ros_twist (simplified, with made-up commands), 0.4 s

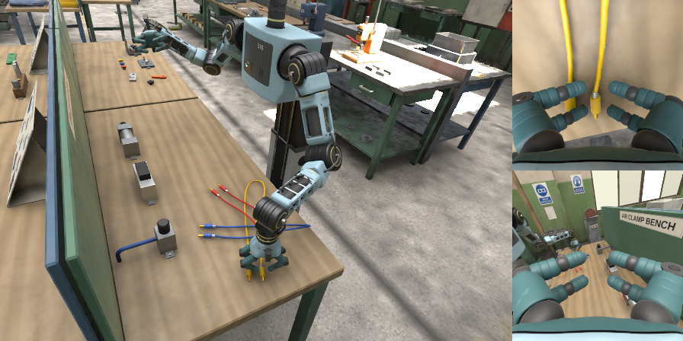R 421 -319 399, 27 96 -7, 95 -28 -14, 25, tips 19 -21 109, 19 21 109, -19 21 109, -19 -21 109. L 349 528 6, 0 0 -100, -93 37 0, 24, tips 19 20 109, 19 -20 109, -19 -20 109, -19 20 109. Base. Camera 673 956 757, -43 -68 -60, -87 48 8

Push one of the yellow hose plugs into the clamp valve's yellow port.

right_twist: {linear: {x: -0.001, y: 0.000, z: 0.000}, angular: {x: 0.00, y: 0.00, z: 0.00}}
right_gripper: {position: 0.025}
right_thumb: {thumb_x: 0.000, thumb_y: 0.000, thumb_z: 0.000}
right_index: {index_x: 0.000, index_y: 0.000, index_z: 0.000}
right_middle: {middle_x: 0.000, middle_y: 0.000, middle_z: 0.000}
right_ring: {ring_x: 0.000, ring_y: 0.000, ring_z: 0.000}
left_twist: {linear: {x: -0.022, y: 0.008, z: -0.022}, angular: {x: 0.00, y: 0.01, z: 0.00}}
left_gripper: {position: 0.011}
left_thumb: {thumb_x: 0.000, thumb_y: -0.018, thumb_z: 0.000}
left_index: {index_x: 0.000, index_y: 0.017, index_z: 0.000}
left_middle: {middle_x: 0.000, middle_y: 0.016, middle_z: 0.000}
left_ring: {ring_x: 0.000, ring_y: -0.017, ring_z: 0.000}
cmd_vel: {linear: {x: 0.000, y: 0.000}, angular: {z: 0.000}}
